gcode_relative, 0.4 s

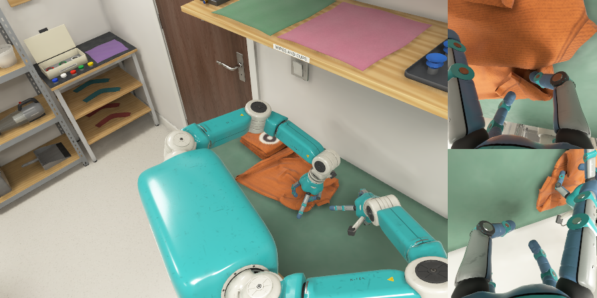R 490 -73 947, 28 58 -77, 34 69 64, 33, tips 0 -23 123, 92 0 112, 0 23 123, -92 0 112. L 407 125 832, -25 23 -94, 68 -65 -34, 33, tips 0 23 123, 95 0 110, 0 -24 123, -96 0 109. Base. Camera -73 -570 1895, 22 70 -68, 90 -42 -14

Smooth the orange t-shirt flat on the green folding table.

T1 G91 G1 X0.0 Y0.0 Z0.0 A0.0 B0.0 C0.0 S32.8
T2 G91 G1 X-1.6 Y1.7 Z-2.5 A0.0 B0.0 C0.0 S19.0
T2 M100 (thumb) 0.0 -4.7 0.0
T2 M100 (middle) 0.0 3.2 0.0
